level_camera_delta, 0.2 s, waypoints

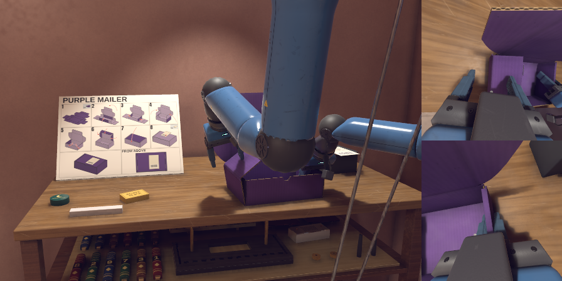R 291 351 1087, -16 80 58, 97 1 26, 13. L 45 265 1012, 13 87 48, 96 -23 14, 73. Base. Camera 380, 0 21 98, 100 0 0

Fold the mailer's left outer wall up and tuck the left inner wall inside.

R501510503506500502496 L520515507499493514488 B500500500
